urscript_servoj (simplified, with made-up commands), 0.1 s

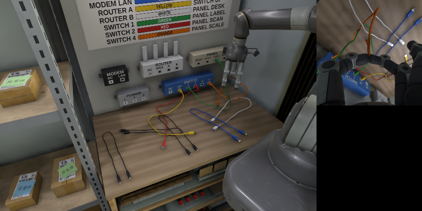R joints 80 69 76 84 -92 94 -158, 555 -375 212, 1 7 -100, -62 78 5, 0, tips 0 -13 158, 30 94 176, 0 7 160, -30 95 176. Torso joints 884. Base. Camera 2 438 711, 68 -44 -59, -56 -82 -4
servoj([1.3894, 1.2099, 1.3223, 1.4576, -1.5977, 1.6430, -2.7645])
rq_move(255)
set_thumb([0.000, -0.013, 0.158])
set_index([0.030, 0.094, 0.176])
set_middle([0.000, 0.007, 0.160])
set_ring([-0.030, 0.095, 0.176])
set_torso([0.884])
set_base([0.000, 0.000, 0.0000])

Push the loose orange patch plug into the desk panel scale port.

servoj([1.3868, 1.1975, 1.3482, 1.5207, -1.5968, 1.6425, -2.7394])
set_thumb([0.000, -0.005, 0.153])
set_middle([0.000, -0.005, 0.153])
set_base([0.000, 0.000, -0.0002])
